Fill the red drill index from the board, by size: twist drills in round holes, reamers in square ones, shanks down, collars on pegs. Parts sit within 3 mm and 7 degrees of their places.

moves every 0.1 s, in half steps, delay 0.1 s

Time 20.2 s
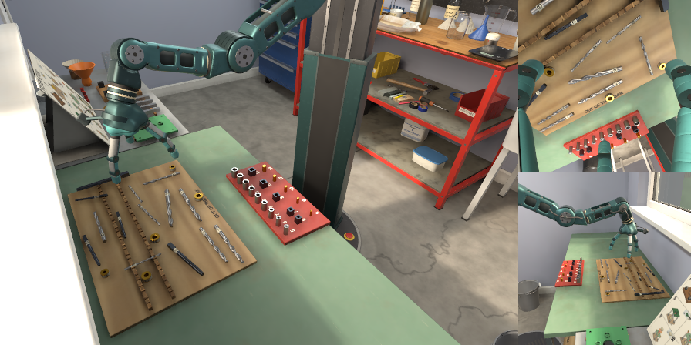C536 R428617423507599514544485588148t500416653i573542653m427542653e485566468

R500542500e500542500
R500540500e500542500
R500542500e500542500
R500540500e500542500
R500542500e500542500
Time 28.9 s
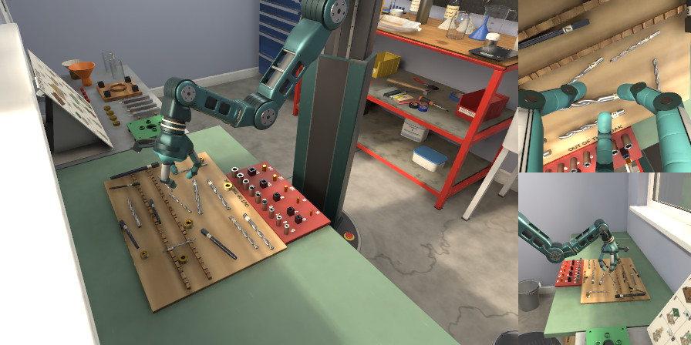C536 R445641437493597522531481593040t500467652i522513653m478513652e501612477

R424478478534422548500
R424470467537418549500
R428462454539414549500
R436458443540416546500
R446456431542416545500
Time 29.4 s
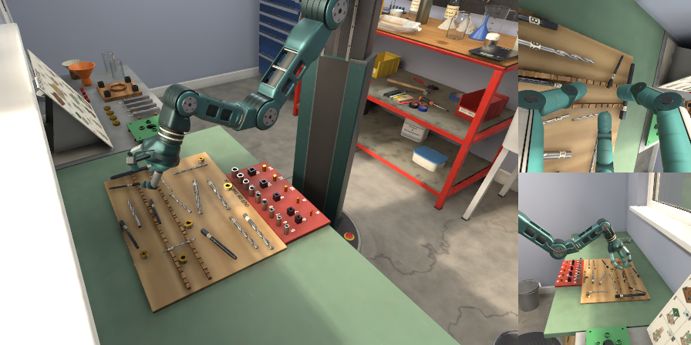C536 R424633429436573523476452584040t500467652i522513652m478513652e502609472

R460454420546414546500
R474458414548416544500
R487460406547416542500
R501464403549416541500
R513470401551416540500
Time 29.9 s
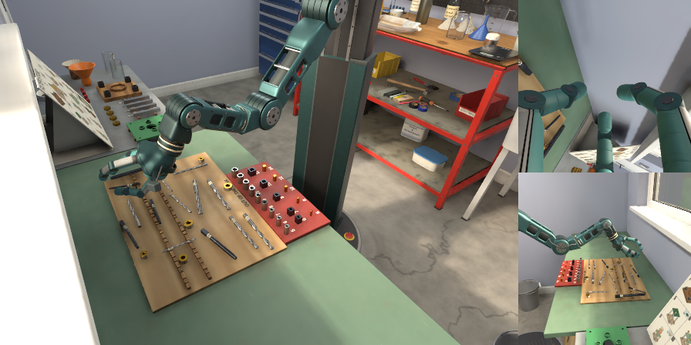C536 R415621405409538484459413526040t500467652i522513652m478513652e503605465

R526482404552418538500
R538490404554418537500
R549500411556418537500
R556508419558418536500
R562516430560420535500
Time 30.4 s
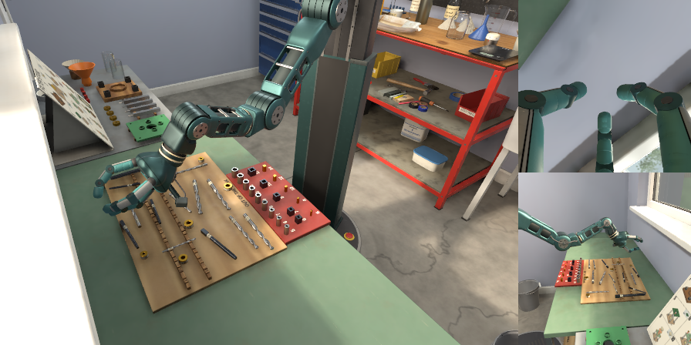C536 R425618379429529436498408460040t500467652i522513652m478513652e505602460

R567524441562422535500
R567534453562422535500
R566538464563422534500
R563542480565424532500
R560542491565426534500
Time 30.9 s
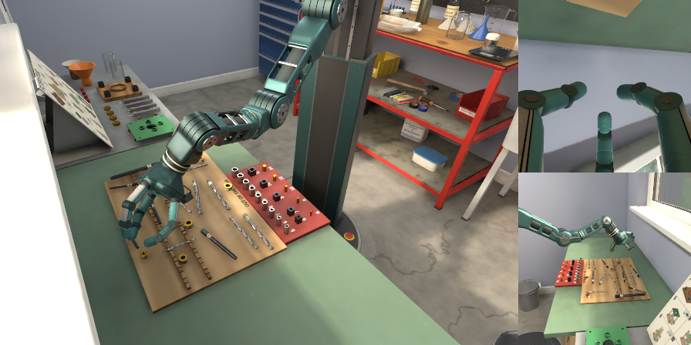C536 R443627366470556422562449440040t500467652i522513652m478513652e507598454

R552542506567426533500
R545542517569428532500
R533536525569430532500
R524530530569430532500
R515522533567436531500
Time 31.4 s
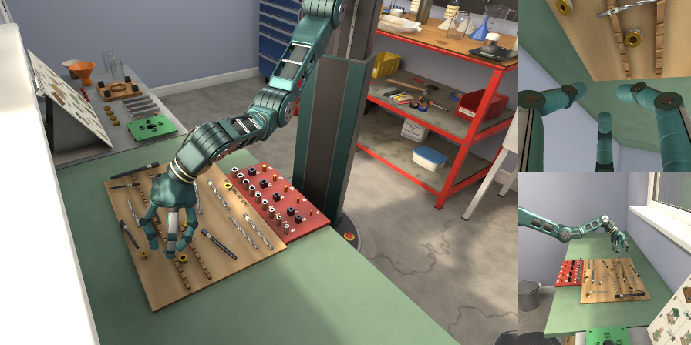C536 R455638370490590457598502481040t500467652i522513652m478513652e511594449

R508516533559446527500
R502510527547458523500
R498508520533470517500
R497504509517484507500
R499502504507494502500
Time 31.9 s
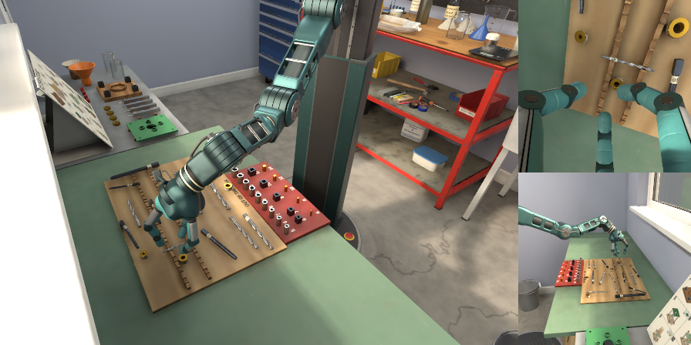C536 R456642378480598494594521527040t500467652i522513652m478513652e514592446

hold
hold
R498524501
R496546501497500499500
R497552503
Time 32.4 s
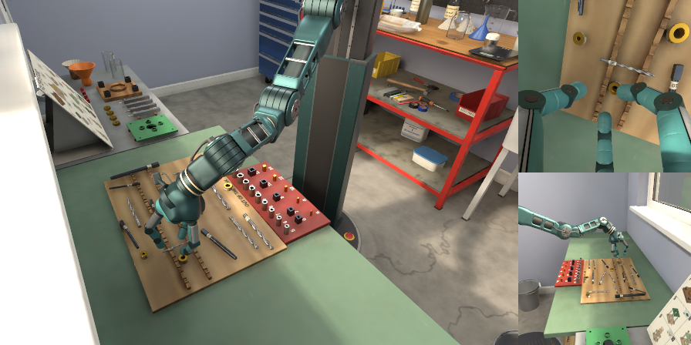C536 R456645378480598495594521528040t500467652i522513652m478513652e514592445

R498546501
R498538501
R500528500
R500520500
R500514500
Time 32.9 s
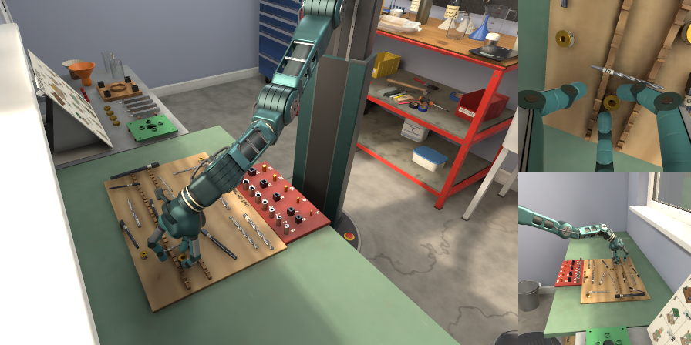C536 R456655379480598494594521528040t500467652i522513652m478513652e513591445

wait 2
Ri500500501
hold
Ri495497501m505497501
Ri495497501
Ri495497501m506497501
Ri495497501m506496500
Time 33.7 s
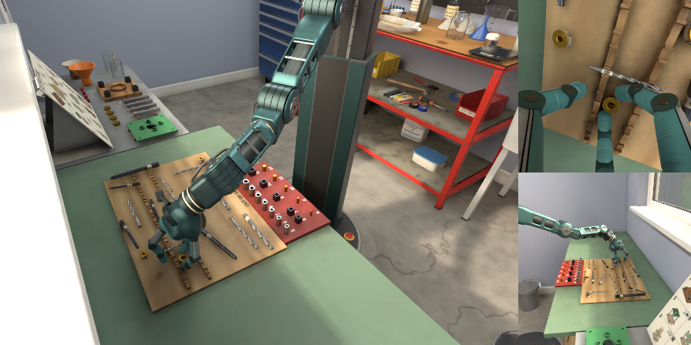C536 R456656379480598494594521528035t500467652i519511653m481511653e513590445

Ri494497501m506496500
Ri493496500m507496499
Ri491495497m510494496
Ri489494495m511494495
Ri491495495
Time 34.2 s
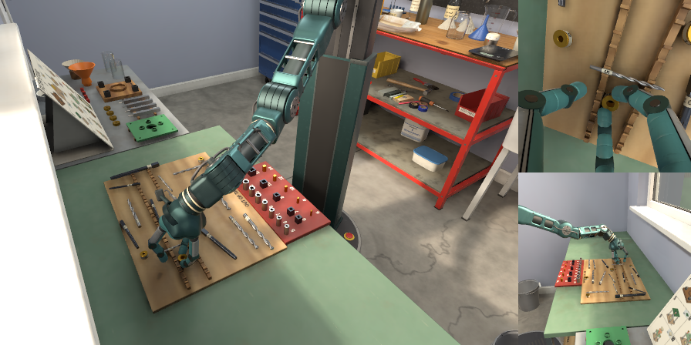C536 R456656379480598494594521528031t500467652i517510655m484509655e513590445

hold
Ri493496497m509495495
hold
hold
R500502500
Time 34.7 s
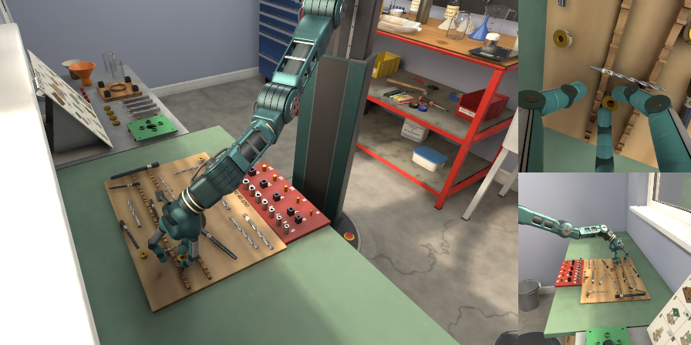C536 R456656379480598494594521528031t500467652i517510654m484509654e513590445

R500490500m509495495e500484500
R500470500e499464498
R499450498m502499499e500454500
R501444502m503498498e503460503
R501444502e503462503
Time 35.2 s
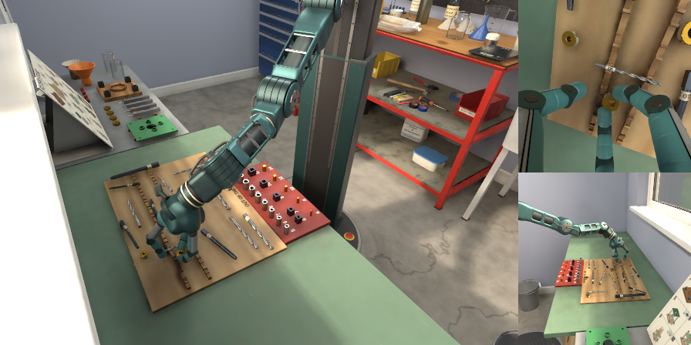C536 R455650378480598494594521528031t500467652i517510655m485509653e513584445

R500450500i493496497m507496496e500458500
R500456500m510494495e499454498
R500464500m512493494e499450496
R500476500e498456494
R500492500e499478496
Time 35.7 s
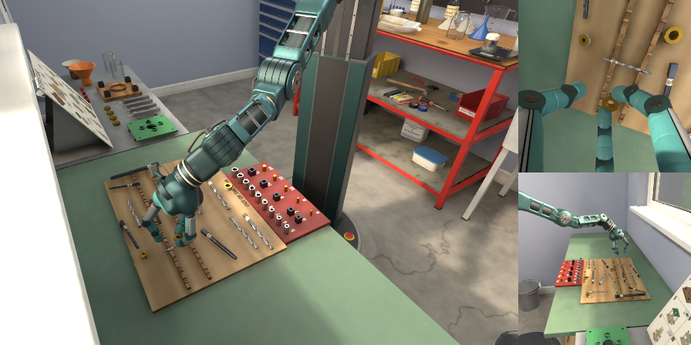C536 R456638379480598494594521528031t500467652i517510655m485509653e513572445

Re499498498
hold
hold
hold
R527508506501502504500
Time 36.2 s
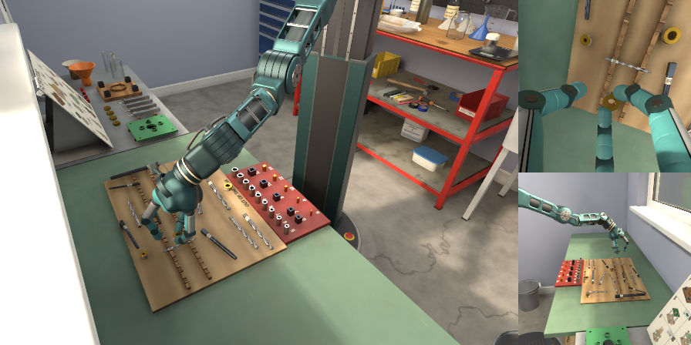C536 R456637378480598494594521528030t500467652i518511655m486508652e513570445

R557516515504504505500
R587524529504508507500
R602524543504510507500
R612524561504510505500
R612518573503510503500
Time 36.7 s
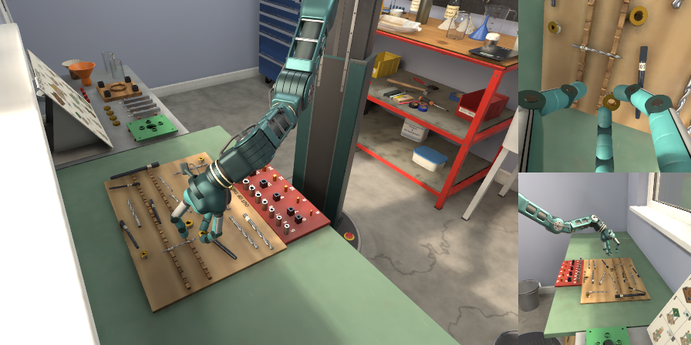C536 R472641384476597497594524524030t500467652i519511655m487508652e525586452

R607512585501512502500
R601508594500512500500
R596506602499512498500
R587504607499512498500
R580502613501512496500
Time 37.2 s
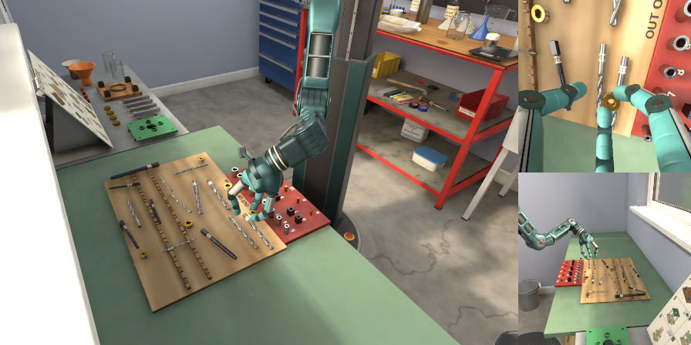C536 R499644407474596499595526514030t500467652i519511655m487508652e541604475

R572498613500512494500
R562500608498510494500
R551504599498510494500
R535512577501508496500
R522518550501504496500
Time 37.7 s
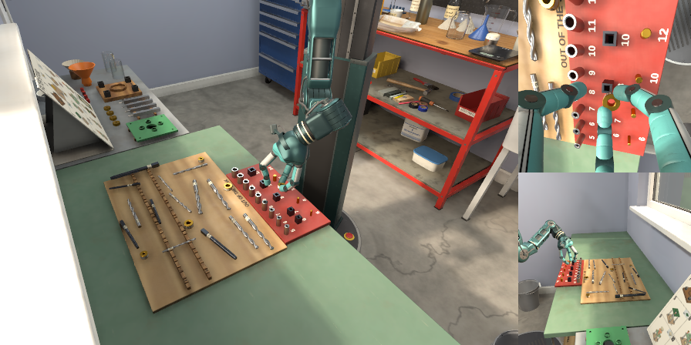C536 R517644436477597499597523504030t500467652i519511655m487508652e546612500

R510514524501502497500
hold
hold
hold
R501506496515500500500
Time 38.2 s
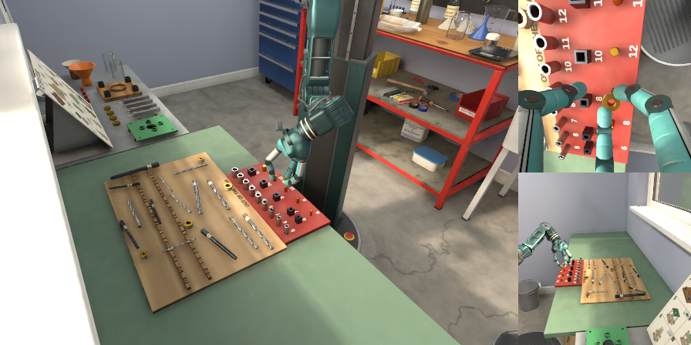C536 R520647443479598500598521502030t500467652i519511655m487508652e546613507

R502510493525500498500
R500510494518500498500
R499510498
R500510500
R501510502
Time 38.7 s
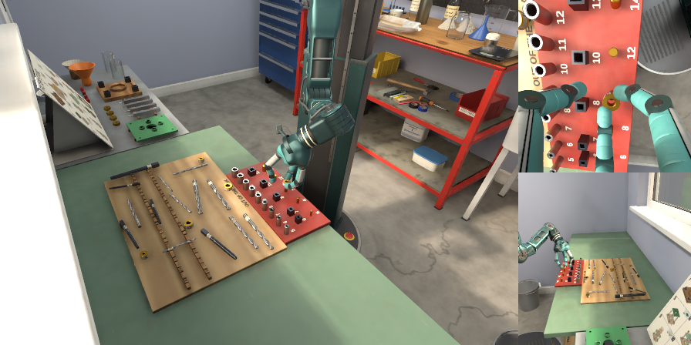C536 R520649442480597512598520505030t500467652i519511655m487508652e547612501

R500506500
hold
hold
R500500500
R500502500
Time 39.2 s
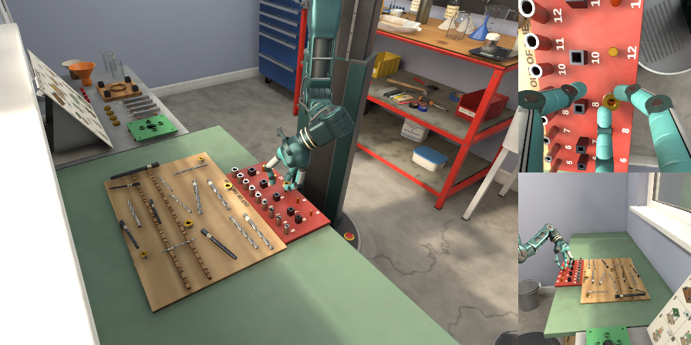C536 R520650442480597512598520505030t500467652i519511656m487508652e547612501

R500508500
R500514500
R500516500
R500516500
hold
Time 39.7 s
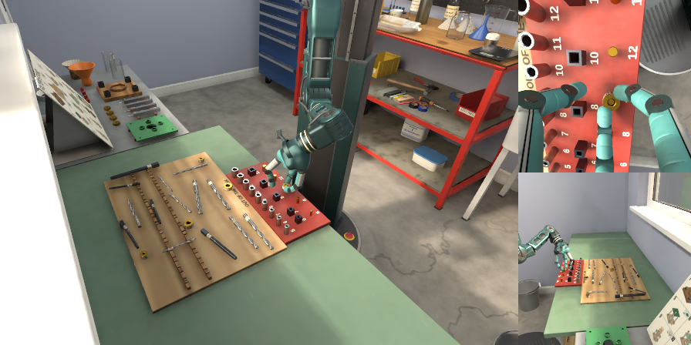C536 R520653442480597512598520505030t500467652i519511656m487508652e547612501

R500504500
hold
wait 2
Rt500492500i507504500m495503499
Ri506503499
Rt500494500m495503499
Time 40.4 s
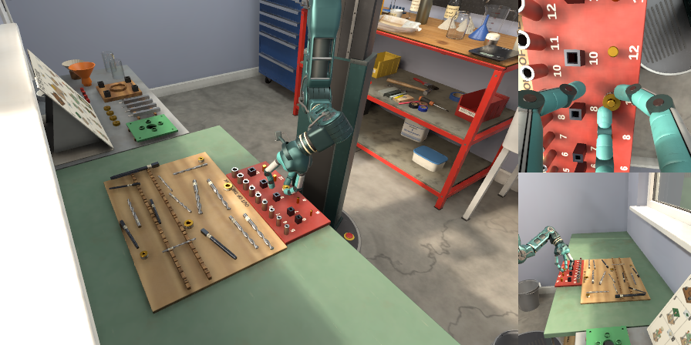C536 R520654442480597511598520505035t500463652i521512655m486508651e547612502

Ri507504500m494504500
Ri505503499m493504501
hold
Ri501501498m497502501
Rm499501501
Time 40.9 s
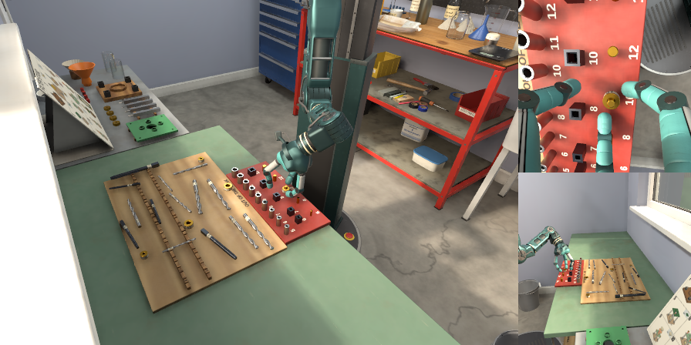C536 R520654442480597511598520505050t500460652i528516654m477513652e547612502

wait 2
R491478499500504500500
R477454499499510498500
R444448503497524497500
R413456511496538493500
R392466522493546492500
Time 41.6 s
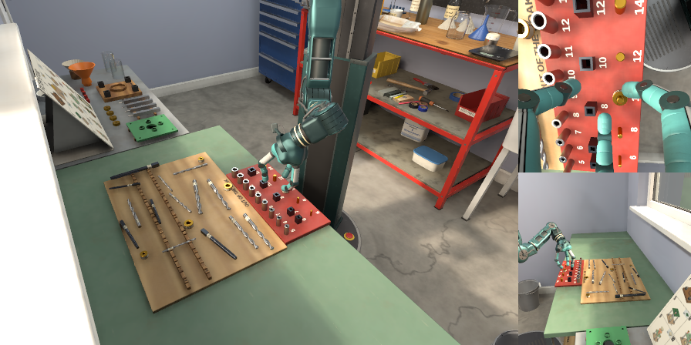C536 R515647442482598512598519496051t500460652i528516653m476514652e546612498

R384478533494548494500
R386486545494548494500
R389490552492548494500
R394492561491546497500
R396494569491546499500
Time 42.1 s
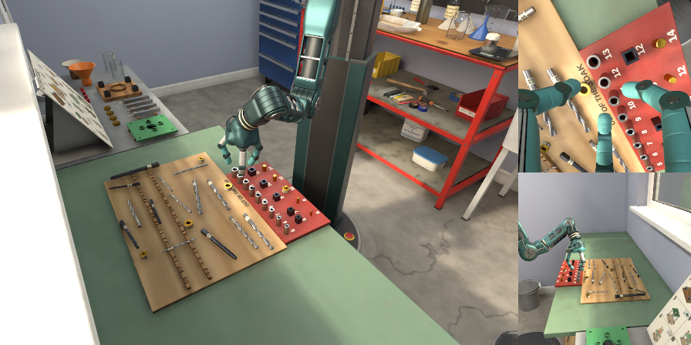C536 R486641452495599510588509454051t500460652i528516653m476514652e535610491

R403496577493544498500
R409498584493542498500
R424500583492538501500
R437502579494534502500
R455506563496524501500
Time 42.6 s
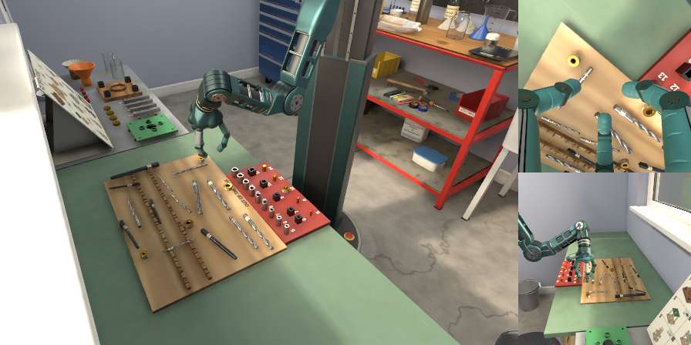C536 R461640472500600503563502423051t500460652i528516653m476514652e522607493

R472510543498516501500
R486510521498508501500
hold
hold
hold
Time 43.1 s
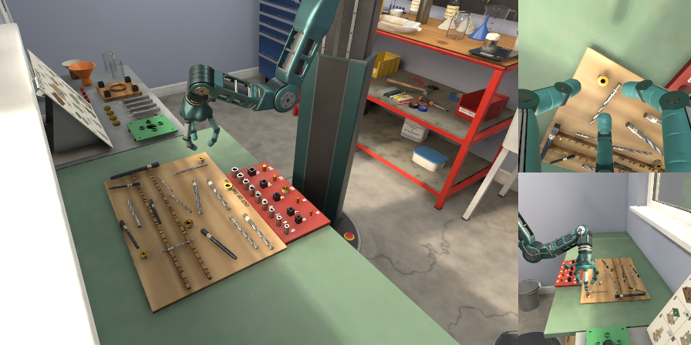C536 R454642482501600500552499415051t500460652i528516653m476514652e518606496

Rt500508502i495497501m492505500
Rt500506503
Rt500506503i495497501m492505500
Rt500509501i495497501m495503500
Rt500511500i494497501
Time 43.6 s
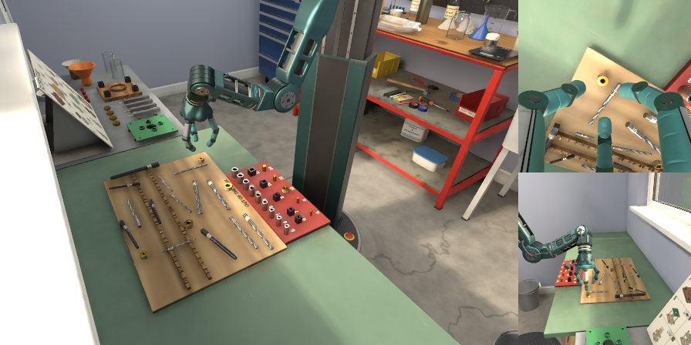C536 R454642482500600500552500415049t500466655i524514654m469518652e518606496

Rt500513499i493496500
Rt500513498i492495499
Rt500512497i491495498
Rt500508498
hold
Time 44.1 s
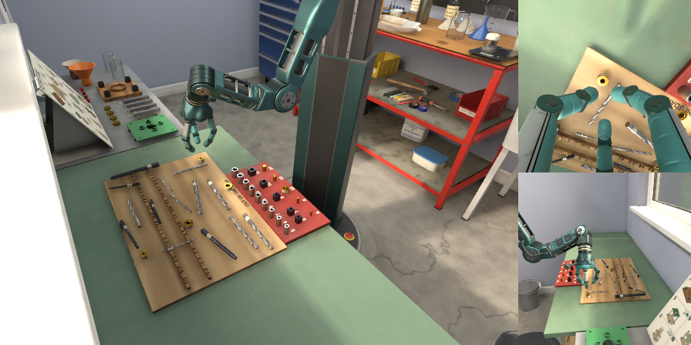C536 R454642482500600500553500415031t500484654i514508654m466519652e518606496

hold
hold
R492500475500492500500
R482500449503482501500
R475500422503474501500
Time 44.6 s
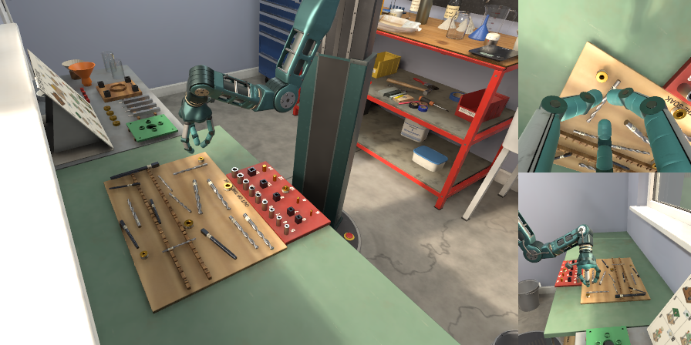C536 R453642479500600500556500417026t500488652i511506653m466519652e517606495

R473500402502468499500
R477500388500464500500
R483498382498462501500
R493496378498462501500
R501496378498462501500
